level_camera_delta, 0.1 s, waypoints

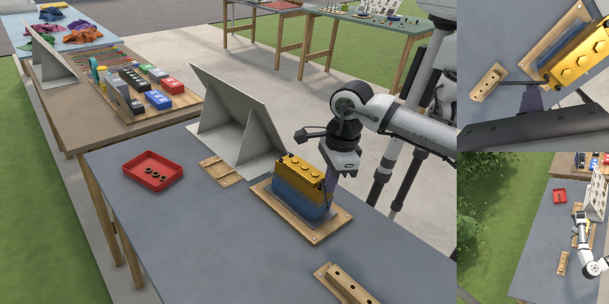R 239 479 535, 0 100 0, -7 0 100, 0. Base. Camera 639, 0 58 82, 100 0 0

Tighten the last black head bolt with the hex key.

R460501499500506500501 B500500500
